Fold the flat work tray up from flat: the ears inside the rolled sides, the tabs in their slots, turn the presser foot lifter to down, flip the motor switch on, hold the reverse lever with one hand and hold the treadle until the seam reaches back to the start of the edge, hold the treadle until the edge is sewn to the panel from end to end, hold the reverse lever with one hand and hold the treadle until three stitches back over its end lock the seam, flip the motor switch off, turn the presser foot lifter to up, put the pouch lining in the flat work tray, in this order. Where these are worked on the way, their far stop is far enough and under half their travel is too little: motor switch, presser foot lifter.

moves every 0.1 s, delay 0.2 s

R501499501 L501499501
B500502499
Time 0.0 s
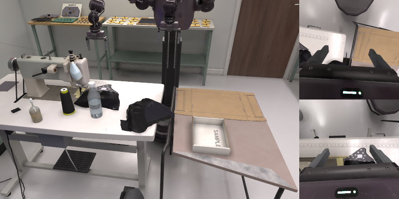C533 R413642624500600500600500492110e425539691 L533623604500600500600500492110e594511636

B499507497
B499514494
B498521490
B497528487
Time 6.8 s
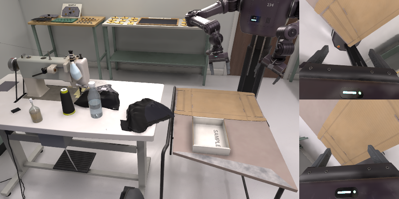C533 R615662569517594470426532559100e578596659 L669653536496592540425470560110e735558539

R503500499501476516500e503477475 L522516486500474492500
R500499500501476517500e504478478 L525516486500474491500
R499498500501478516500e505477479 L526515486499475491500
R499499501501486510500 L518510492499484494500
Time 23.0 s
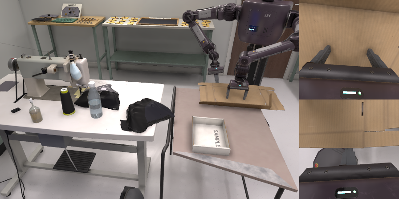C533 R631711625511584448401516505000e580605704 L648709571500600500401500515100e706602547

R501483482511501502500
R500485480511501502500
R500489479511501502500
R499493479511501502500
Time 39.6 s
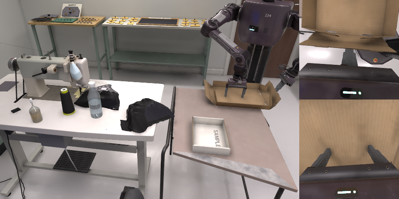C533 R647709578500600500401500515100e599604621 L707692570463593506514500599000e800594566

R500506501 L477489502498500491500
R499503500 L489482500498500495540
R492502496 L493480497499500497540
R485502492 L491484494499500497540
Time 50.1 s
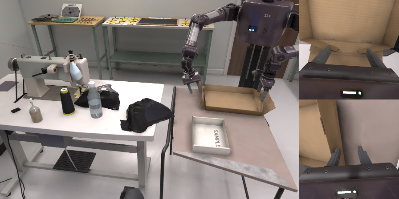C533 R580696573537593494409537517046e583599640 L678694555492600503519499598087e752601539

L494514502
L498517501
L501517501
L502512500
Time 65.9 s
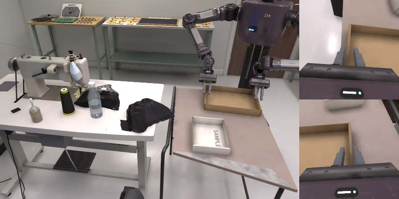C533 R595691565486567428402500520024e574602673 L673691546482569429403498523024e757643562

R492460516494504503500 L494450496498519504500e516440465
R490469520495503502500 L494458495499516503500e516435469
R487473524495504502500 L494458494499516502500e525435481
R484474532494504503500 L492452491499518503500e536441496
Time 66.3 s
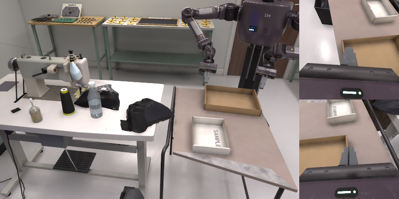C533 R592675570479561424403498525000e573597683 L671671544463565434411495546000e764627551

R481476540493504503500 L489445488498521504500e541453509
R479477545492505503500 L487441486497523505500
R477479547492505503500 L487440484498523505500
R476481547493505503500 L487440483498523505500
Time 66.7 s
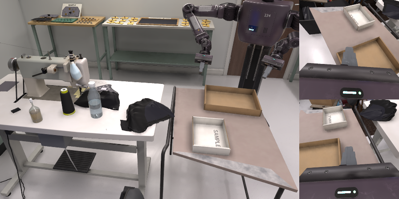C533 R584663584472553420405498531000e578594704 L667650539443562446428493569000e778602549

R475481547493505504500 L487441483498523505500
R476480548492505504500e546492546 L488442484498524504500
R476480549492505503500e549490541 L489441485498524504500
R476480549492506503500e548489533 L489441485498523505500
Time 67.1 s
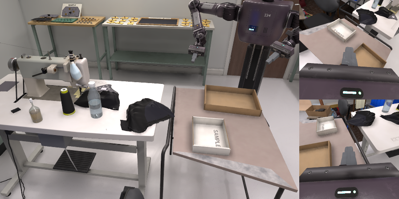C533 R572653608463541417408497540000e599590734 L660620531422555471460492592000e789592556

R476480548493506503500e547488527 L489442485498523505500
R476480548493505503500e544488520 L490443486498524504500
R476481549493505503500e540489514 L490442486498524504500
R476481549492505503500e538491512 L491442485498523504500
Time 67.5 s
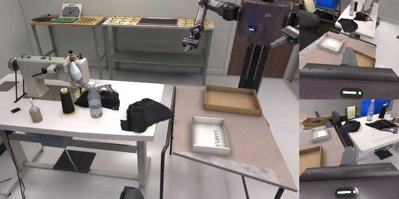C533 R563646627455531416412497547000e616586745 L656598524413550495491494599000e785590552

R477481548492505503500e527488506 L491443485498522504500e455467483
R479482544493505503500e513481500 L492448488499520504500e457456491
R481484539494504503500e504479497 L493454489499518503500e460447500
R486488529495503503500e500485497 L497464491498513503500e466453505
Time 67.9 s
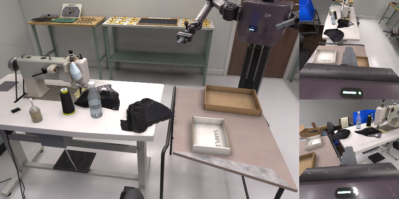C533 R552637648448519417415499553000e632581750 L652573518414544525526497597000e768580543

R494494515 L500480495498506502500e482475505
L502495499
hold
L503500499
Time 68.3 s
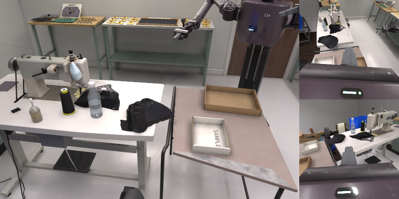C533 R547633658444513418417500556000e633574749 L650561515418543537541500591000e754562545

hold
hold
R501500500 L502500501
R501500500
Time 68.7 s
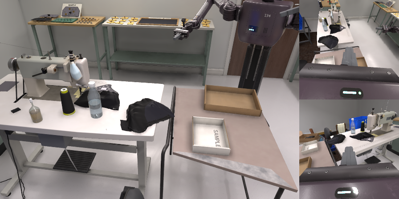C533 R547633657444513418417500556000e633574749 L650561515417543537541500591000e754562545

hold
hold
hold
B500499500
B501497501
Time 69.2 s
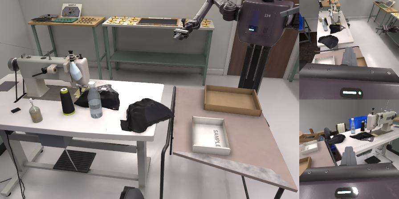C533 R547633657444513418417500556000e633574749 L651561515417543537541500591000e755562545

B503493501
B504489502
B505484502
B506480503
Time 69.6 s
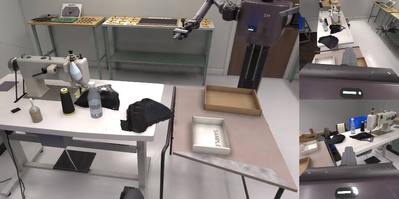C533 R546633657444513418417500556000e631574749 L650561515417542537540500591000e753562545

B508477503
B509474504
B511470505
B512466506
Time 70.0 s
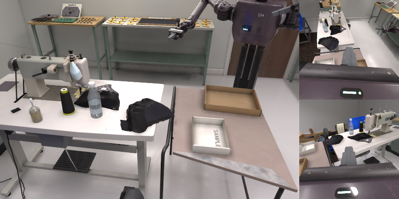C533 R536633659445513417417500555000e622574751 L641561517417543536540500592000e746562548

B513462506
B514459506
B515456507
B516453507
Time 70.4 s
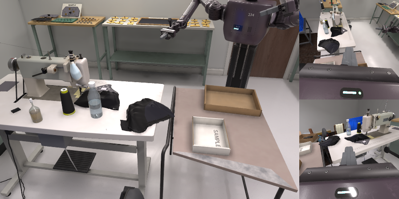C533 R520633660447513416416500554000e606574754 L628561520416543535538500592000e733562553

B517450508
B518448508
B518446509
B519443509
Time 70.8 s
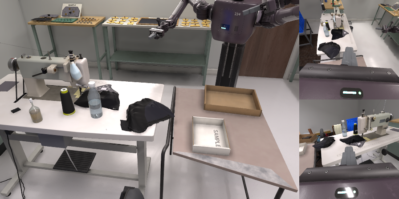C533 R496633662449513415414500551000e576574758 L607561525415543532536500593000e709562561

B521441509
B522439509
B522437510
B522436511
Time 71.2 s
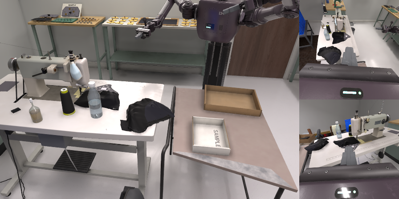C533 R469633664451513414413500549000e547574762 L584561530415543530533500594000e685562568

B522435510
B523433510
B523432511
B524432511
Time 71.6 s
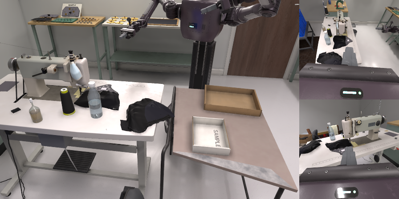C533 R443633664454513412412500547000e523574764 L562561534414543528530500595000e665562574

B524432510
R501499500 B524432510
B523432511
B523432511
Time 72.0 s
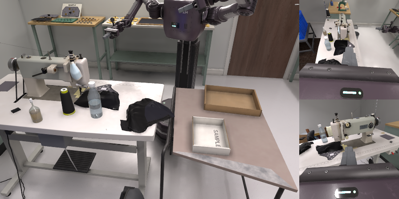C533 R412633664457513411410500544000e489574766 L535561537413543525527500596000e637562581

B523432511
B524433511
B523435510
B522436510
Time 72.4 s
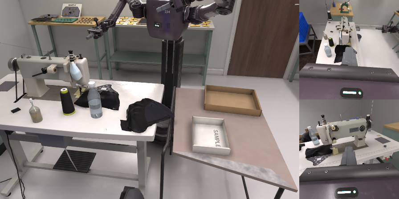C533 R382633663460513409409500541000e454574768 L509561541412543522524500597000e609562588

B521437510
B521439510
B521442509
B520444509
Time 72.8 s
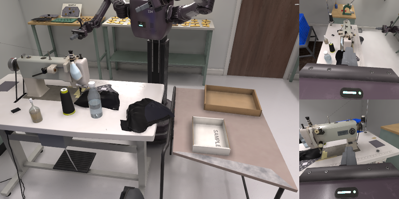C533 R350633660463513408407500537000e414574768 L481561543412543519521500598000e576562594

B519446508
B518448508
B517450508
B515453508
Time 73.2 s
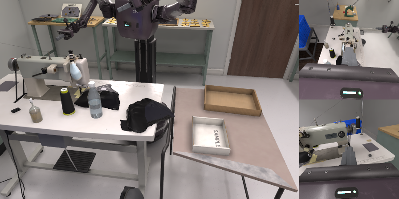C533 R328633657465513407406500535000e393574767 L462561543411543517518500598000e559562596

B514457507
B514460506
B513463505
B511467505
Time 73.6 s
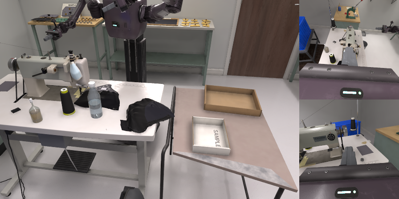C533 R307634655467513406406500533000e370574766 L444561544411543515516500599000e539562599

B510471505
B509474504
B508477504
B506481503
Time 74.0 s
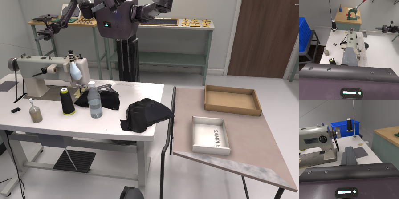C533 R293633653469513406405500532000e353574764 L431561544411543513515500599000e525562600

B505485502
B504489501
B502493501
hold
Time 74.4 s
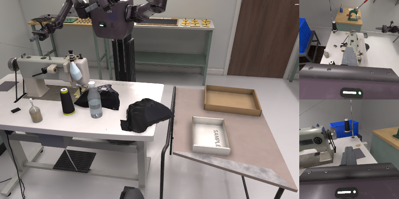C533 R285634652469513406405500531000e343574764 L424561544410543513514500599000e517562601

hold
hold
hold
hold
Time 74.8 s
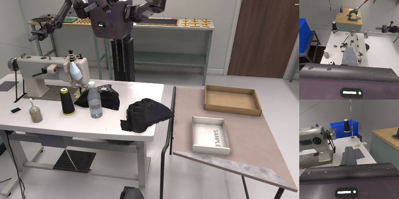C533 R284633652469513406405500531000e341574764 L424561544410543512514500599000e515562601

hold
R501501501 L501501501
R501503501e499505500 L502504502e499504500
R501507501e500509500 L502507501e499508500
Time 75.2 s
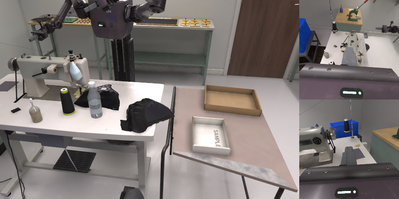C533 R284633652469513406405500531000e341574764 L423561544410543512514500599000e515562601

R501510501e500512500 L501511501e498511499
R501514501e499515500 L501514501e498515499
R501517501e499518499 L501517501e499518500
R501520500e499521499 L501520501e499520500
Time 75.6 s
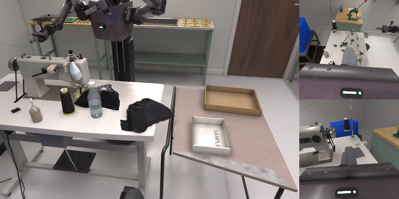C533 R284639652469513406405500531000e341580764 L423566544410543512514500599000e515568601

R501522501e498523499 L501523502e500523499
R501525501e496524499 L501526501e501525499
R500524501e496523499 L501524501e500523499
R500520501e498521499 L501520501e499520499
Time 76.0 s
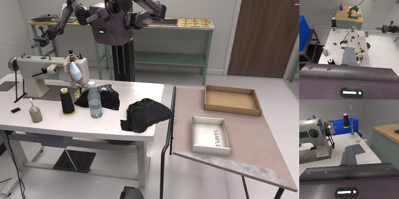C533 R284649652469513406405500531000e340589763 L423577544410543512514500599000e516578601

R501517501e500519500 L501517502e498518500
R502519501e499520500 L501519502e499520500
R501519501e499520500 L501519501e498519499
R500517500e499519500 L501518501e498518499
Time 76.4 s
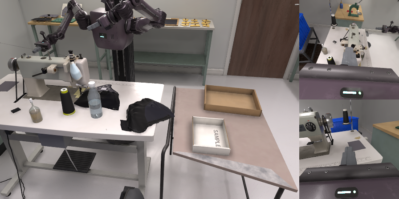C533 R284658652469513406405500531000e340598763 L424586544410543512514500599000e516587601

R501517500e499519499 L501517501e498518500
R501521501e498521499 L501521501e499521500
R501521501e499522500 L501521501e499521500
R501520501e499522500 L501521501e499521499
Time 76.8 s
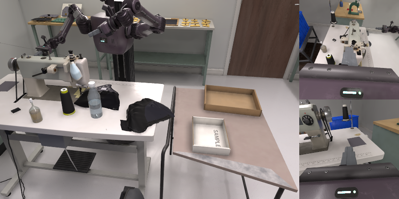C533 R284666652470513406405500531000e340605763 L424593544410543512514500599000e516593601

R501517501e500519500 L501517501e498518499
R500517501e499519499 L501517501e499518500
R501520500e498520499 L501519501e499520500
R501520500e499521499 L501520501e499521499
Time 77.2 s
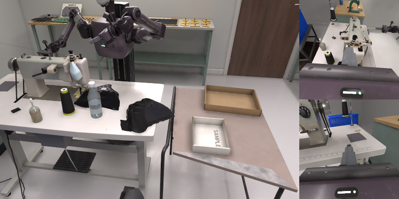C533 R284676652469513406405500531000e340616763 L424603544410543512514500599000e516604601

R501519501e500521500 L500520501e499520499
R500518501e499520500 L500519501e499519500
R500518501e499520499 L501518501e499519500
R501520501e499521499 L501520501e499520500
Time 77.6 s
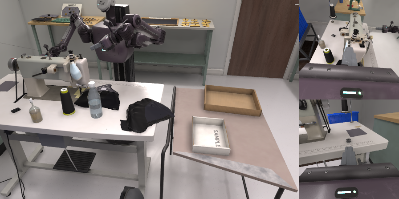C533 R284684652469513406405500531000e340623763 L423611544410543512514500599000e516611601

R501521501e499522499 L501521501e499522499
R501520500e499521500 L501520501e499521499
R501518500e499520500 L501518501e499519500
R501519501e499520500 L501519501e499519500
